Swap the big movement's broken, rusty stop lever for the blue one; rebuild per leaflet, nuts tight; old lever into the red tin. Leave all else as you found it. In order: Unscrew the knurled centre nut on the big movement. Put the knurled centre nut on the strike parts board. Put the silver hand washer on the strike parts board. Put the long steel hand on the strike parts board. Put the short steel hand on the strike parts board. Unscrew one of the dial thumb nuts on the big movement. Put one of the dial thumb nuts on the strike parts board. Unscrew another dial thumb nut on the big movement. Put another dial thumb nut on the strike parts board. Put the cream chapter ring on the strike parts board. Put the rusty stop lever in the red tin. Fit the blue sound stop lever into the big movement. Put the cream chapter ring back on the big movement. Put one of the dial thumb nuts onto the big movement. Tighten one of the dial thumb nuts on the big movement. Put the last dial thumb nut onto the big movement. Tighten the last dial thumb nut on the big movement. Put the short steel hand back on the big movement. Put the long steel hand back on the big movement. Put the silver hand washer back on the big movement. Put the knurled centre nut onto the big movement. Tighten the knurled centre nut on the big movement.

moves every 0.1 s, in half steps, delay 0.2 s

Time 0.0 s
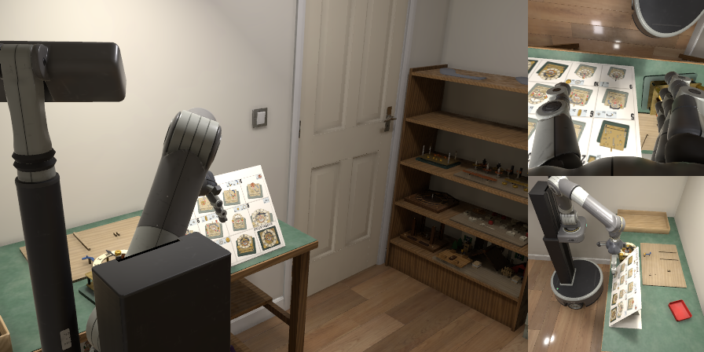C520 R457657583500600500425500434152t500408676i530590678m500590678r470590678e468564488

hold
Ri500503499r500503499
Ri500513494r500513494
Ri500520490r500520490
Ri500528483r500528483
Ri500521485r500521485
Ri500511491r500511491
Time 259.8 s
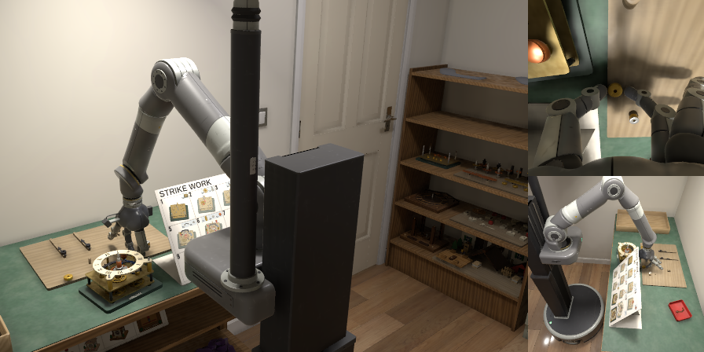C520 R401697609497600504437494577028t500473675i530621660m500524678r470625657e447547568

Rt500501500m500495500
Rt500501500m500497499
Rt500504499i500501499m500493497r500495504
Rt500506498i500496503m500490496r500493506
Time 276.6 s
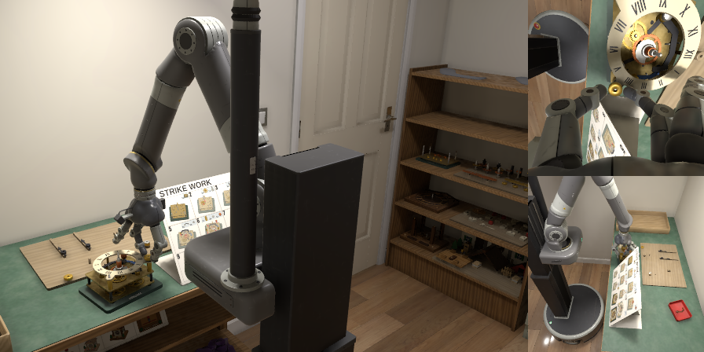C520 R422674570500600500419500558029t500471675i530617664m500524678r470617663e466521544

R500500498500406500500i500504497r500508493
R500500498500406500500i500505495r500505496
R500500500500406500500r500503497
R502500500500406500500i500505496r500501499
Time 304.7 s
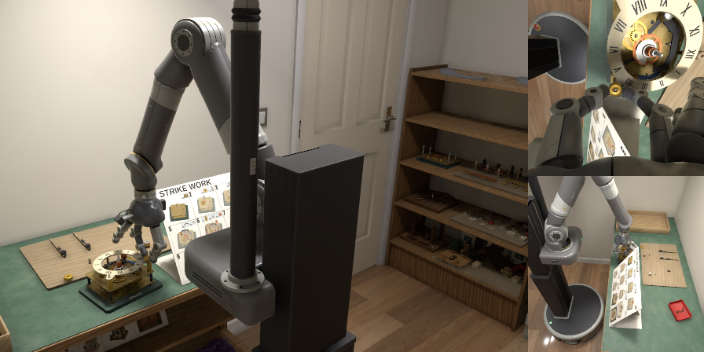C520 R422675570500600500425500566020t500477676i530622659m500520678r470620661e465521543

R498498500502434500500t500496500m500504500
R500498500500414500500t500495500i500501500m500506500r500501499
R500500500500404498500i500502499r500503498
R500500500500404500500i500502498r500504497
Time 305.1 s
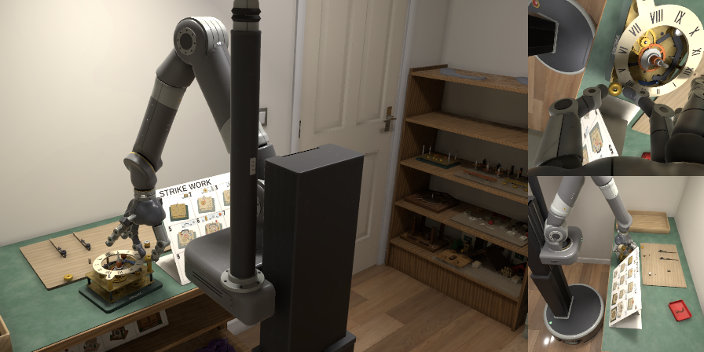C520 R422674570500600500408499540025t500474676i530622659m500523678r470620661e467521544

R500500498500404500500r500503497
R502500499500404500500
R502500500500404500500i500501499r500502498
R500500500500406500500r500503497
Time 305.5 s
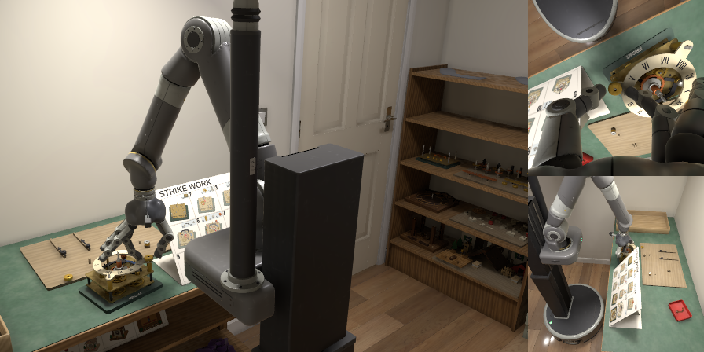C520 R422674570500600500409500458033t500470676i530624658m500527678r470622659e471521551

R500502498500406500500r500503497
R500500498500404500500r500505496
R502500500500404500500r500505496
R502500500500406500500
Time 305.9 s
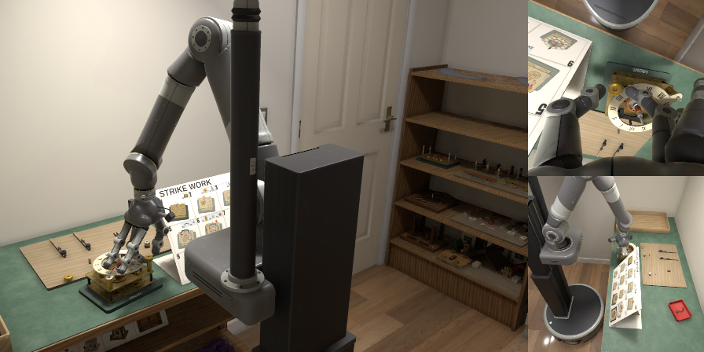C520 R422674569500600500453500412034t500470676i530624657m500527678r470620661e474522555

R502502500494410499500
R500502502489416495500
R499506504490444498500
R500512502496478499500
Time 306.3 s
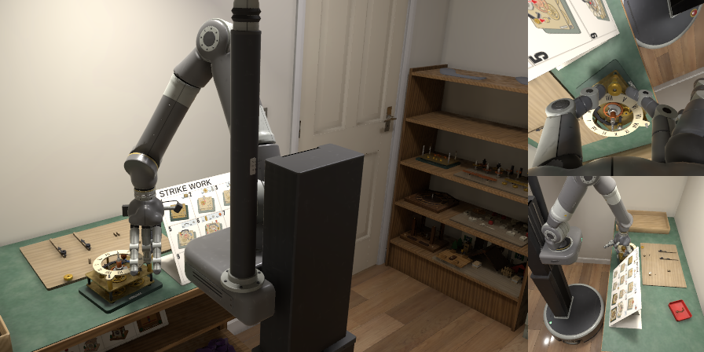C520 R422674569501600498524498403034t500470676i530624657m500527678r470625657e478524562

hold
R500504498
hold
R500500500
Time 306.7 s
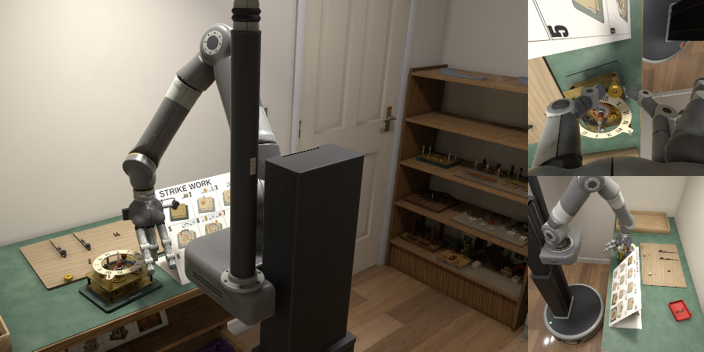C520 R422676570503600494548494413034t500470676i530624657m500527678r470625657e478527567

hold
hold
Rt500506500m500495500
hold
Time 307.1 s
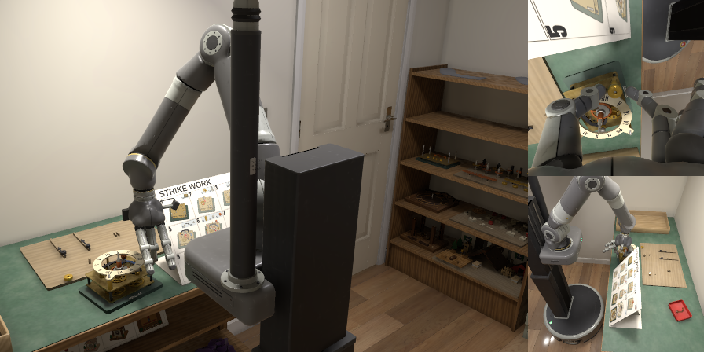C520 R422676570503600494548494412034t500470676i530624657m500527678r470625657e478527567

Rt500506500m500495500
Rt500506500m500495500
Rt500500499m500495500
Rm500495500
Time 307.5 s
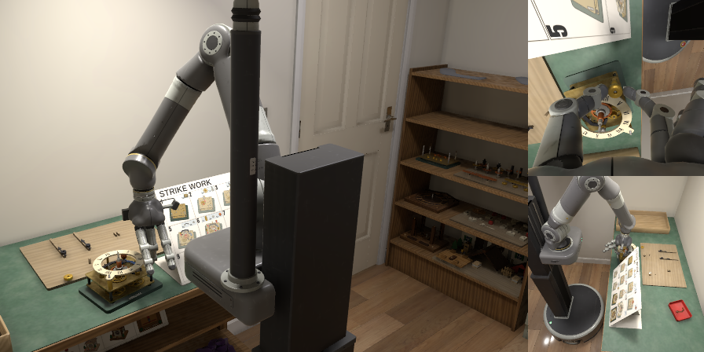C520 R422676570503600494548494412024t500475676i530624657m500522678r470625657e478527567

Rt500510497i500498502m500488496r500498502
Rt500522492i500493506m500474488r500495504
Rt500531486i500493506m500461477r500493506
Rt500530486i500492506m500460477r500493506
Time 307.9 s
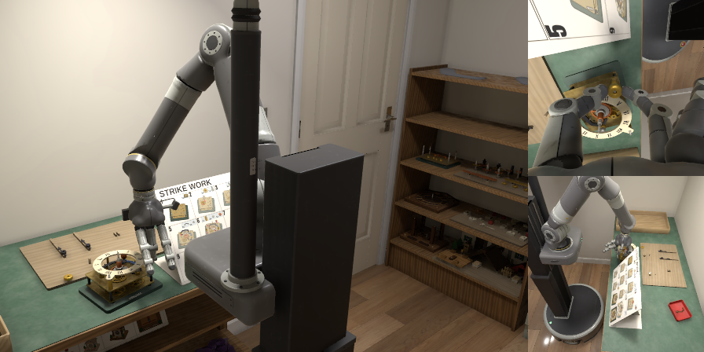C520 R422676570503600494548494412020t500476676i530624658m500519678r470624658e478527567

R500498500500506500500t500530486i500492506m500459476r500492506
R500498500500526500500i500492506m500459477r500492506
R500498498500544500500i500492505r500492506
R502498499500550500500i500492505r500492505
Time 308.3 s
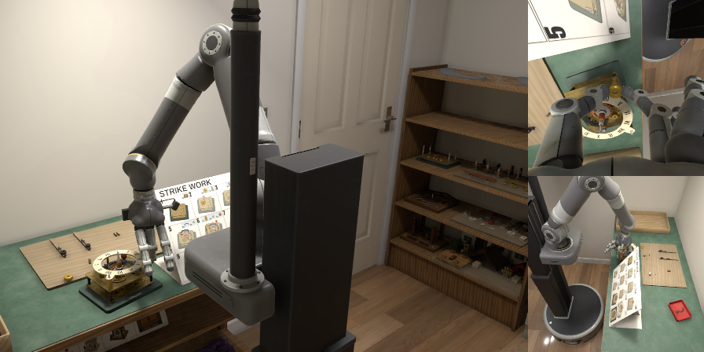C520 R422676570503600494544494410018t500477675i530614666m500519678r470614665e478527567

R502498499500550500500i500492505
R500498498500552500500i500492505r500497502
R500498498500552500500i500493504r500495502
R500498500500552500500
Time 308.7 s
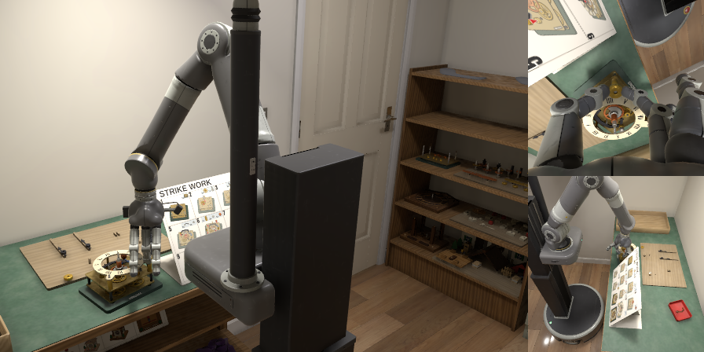C520 R422676570500600494508494400018t500477676i530604672m500519678r470605671e477526565

R500498500500546500500
R500498500500526500500i500498501r500495502
Rr500494503
hold
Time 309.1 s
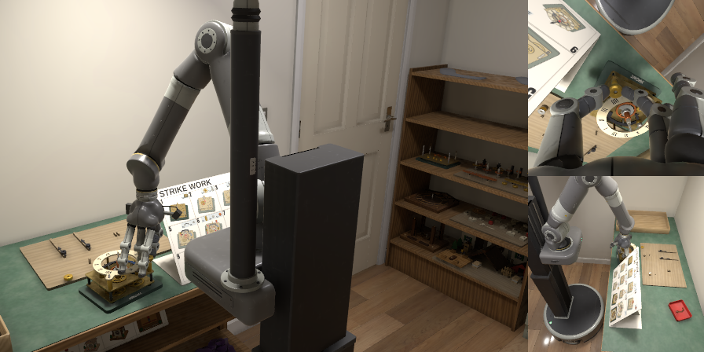C520 R422676570498600494473494404018t500477676i530599675m500519678r470600673e476525562

hold
Rt500520492m500471486
Rt500505499m500493498r500501499
Rt500499500m500501500r500502499
Rt500498500m500502500
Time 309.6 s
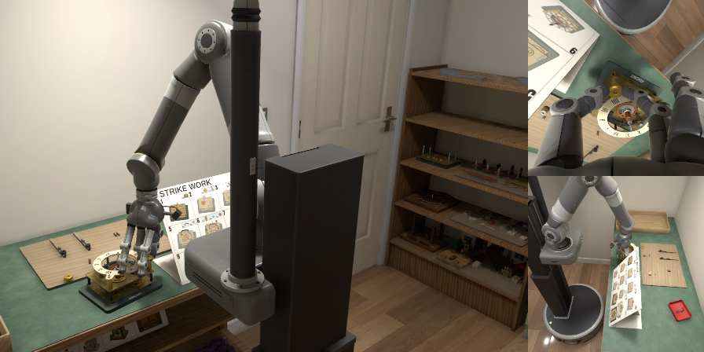C520 R422676570498600494473494404019t500477676i530598676m500519678r470595676e476525561

Rt500497500m500502500
Rt500496499i500504498m500505499r500504498
Rt500495500i500515491r500515492
Rt500497500i500516490m500504500r500517490
Rt500499500i500515490r500516489
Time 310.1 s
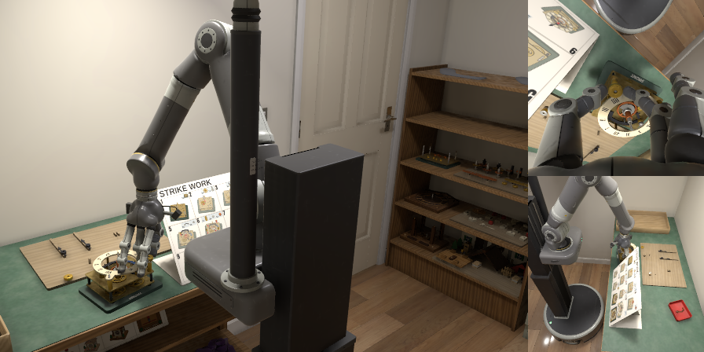C520 R422676570498600494472494404026t500473676i530598675m500523678r470597675e476524561

Ri500514490r500514490
Ri500511492r500511492
R500498500i500507494
R500496498r500502498
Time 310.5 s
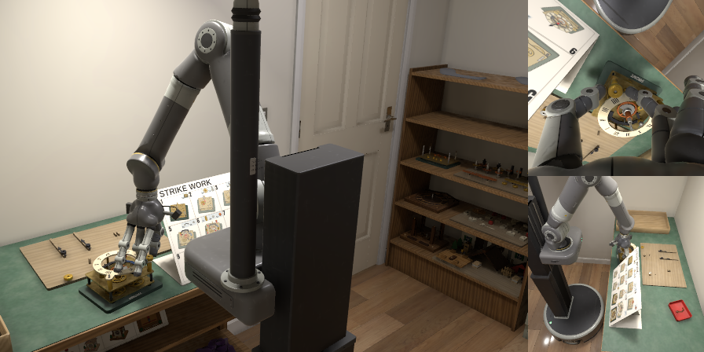C520 R422676570498600494472494404032t500471676i530617663m500527678r470617663e476524561

R500492498i500502498r500501499
R502488500i500504496r500503497
R500486502
R500486500
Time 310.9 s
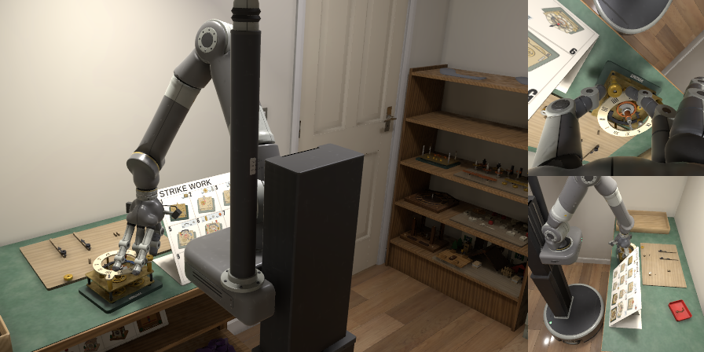C520 R422675569498600494472494404032t500471676i530622660m500527678r470622660e477524561

hold
hold
hold
hold
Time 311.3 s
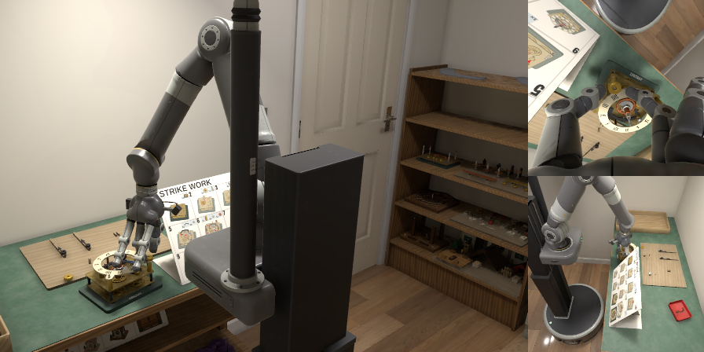C520 R422673569498600494472494404032t500471676i530622659m500527678r470622659e478523559

R500482500t500498500m500502500
R498464501500502500500
R487460501500512500500
R473466502500526500500
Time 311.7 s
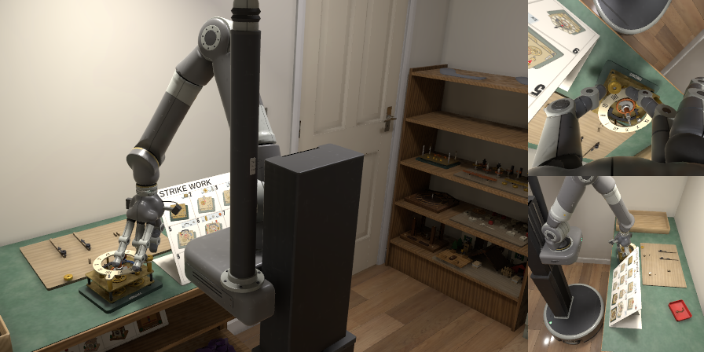C520 R422671570498600494472494404033t500471676i530622659m500527678r470622659e479522558

R452478505498548500500
R431488507498568500500
R419496506500580500500
R412500506502586500500
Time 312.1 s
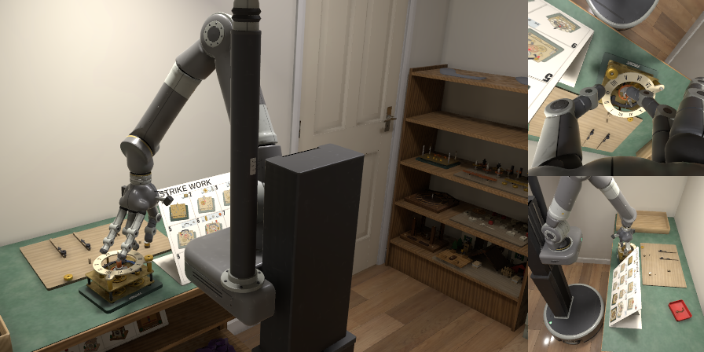C520 R416664570497600494452494412036t500469676i530622659m500528678r470622659e480520554

R410500506500588500500
R410500508500588500500
R410502508502588500500
R410506506502588500500
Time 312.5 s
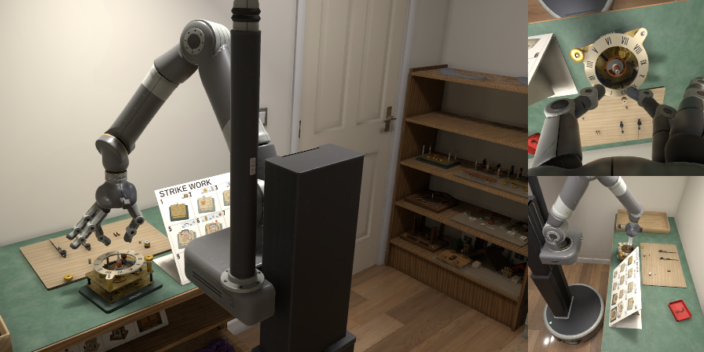C520 R397663572495600497409494459036t500469676i530622659m500529678r470622659e467524553

R410514506502588500500
R410526508501588502500e420546471
R416544507501582502500
R427558506501572502500
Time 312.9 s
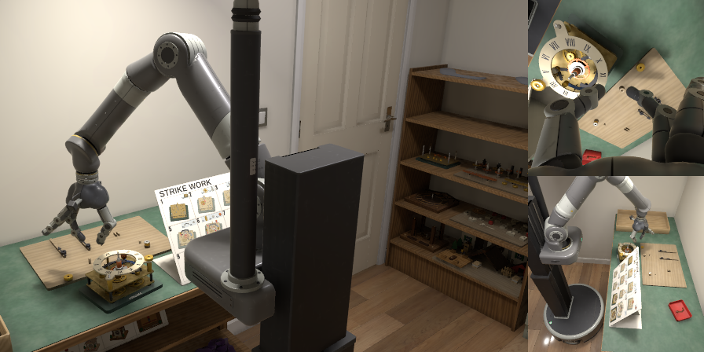C520 R375666574496600501406496535036t500469676i530622659m500529678r470622659e446534547

R448570504501552502500
R467574503500532502500
R485568503501516502500
R495554503
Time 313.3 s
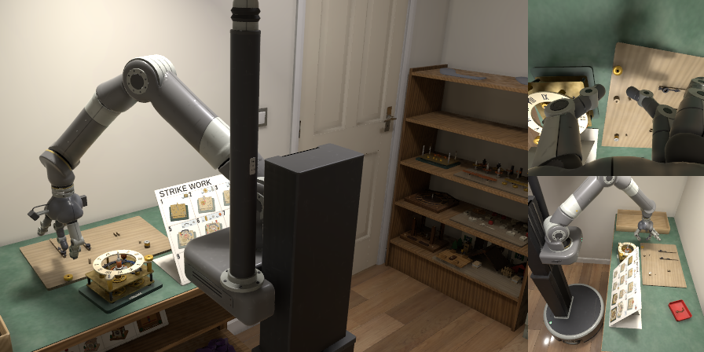C520 R361677575497600503432496573036t500469676i530622659m500529678r470622659e434545544

R502530500
R502510500
hold
hold
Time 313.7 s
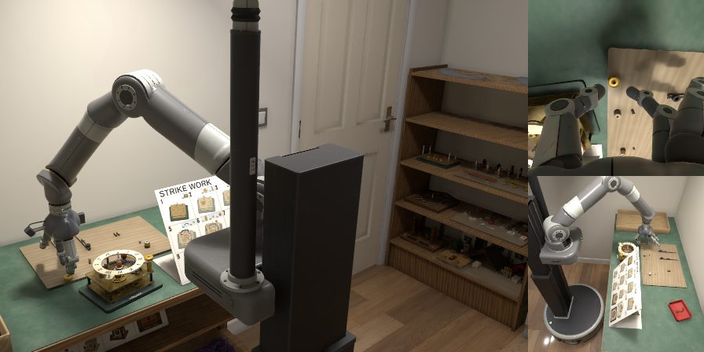C520 R359689575497600504437495578036t500469676i530622659m500529678r470622659e429553545

R500516500
R500532498
R500538498
R500532500
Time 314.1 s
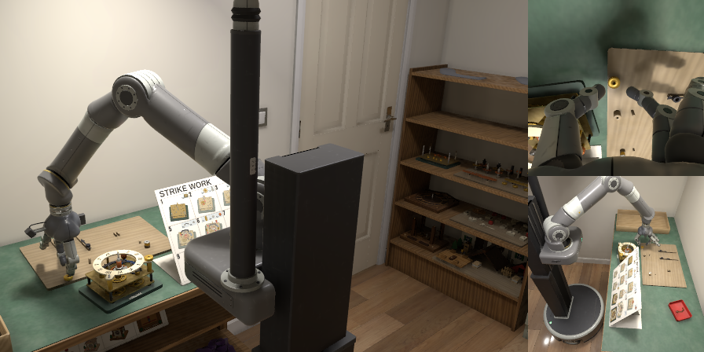C520 R359690575496600504437494577036t500469676i530622659m500529678r470622659e428553545

R502518500
hold
R500500500
hold
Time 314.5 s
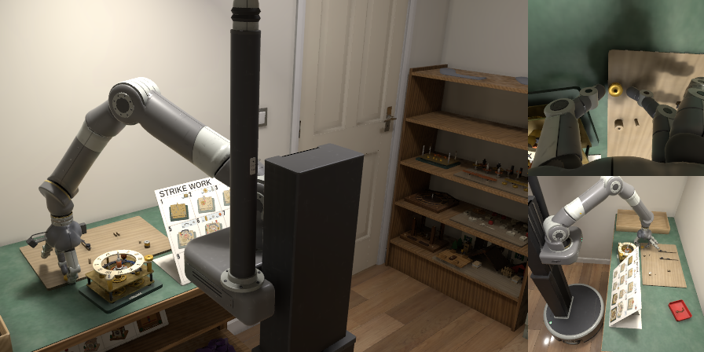C520 R359697575497600504437495577036t500469676i530622659m500529678r470622659e426557546

Rt500504500i500503497m500496500r500502498
Rt500505500m500495500
Rt500505500m500495500
Rt500505500m500495500r500503497
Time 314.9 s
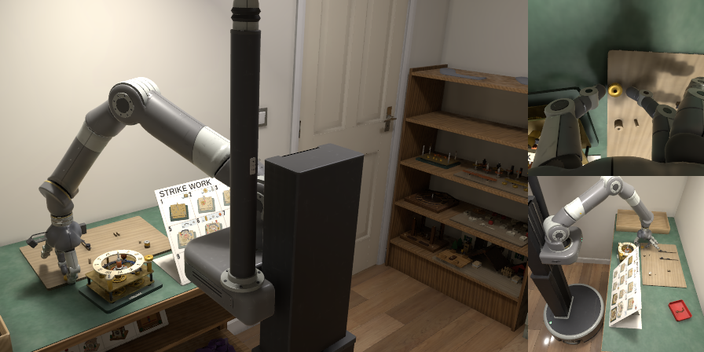C520 R359697575496600504437494577033t500471676i530622660m500527678r470622660e426557546

Rt500505500m500495500
Rt500505500m500495500
Rt500501500m500499500
Rt500503499i500502498m500494498r500503497
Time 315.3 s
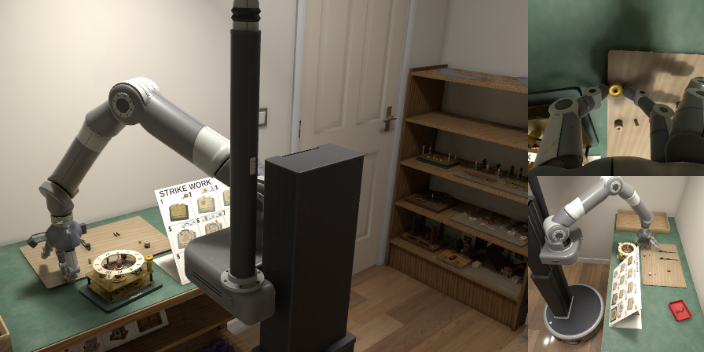C520 R359697575496600504437494577023t500476676i530621660m500522678r470621660e426557546

Rt500505498i500498501m500490496r500499501
Rt500506498i500494505m500489496r500494504
Rt500507497i500493505m500489496r500492506
Ri500495504r500492506
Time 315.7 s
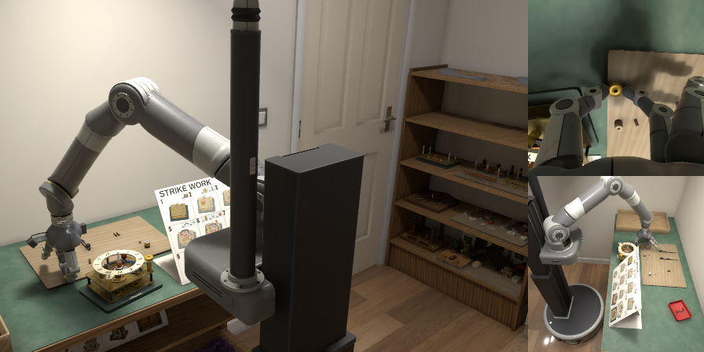C520 R359697575496600504437494577021t500476676i530617663m500520678r470619662e426557546

Rt500507498i500496503r500492505
Ri500499501r500492505
Rr500493504
Ri500502499r500505497
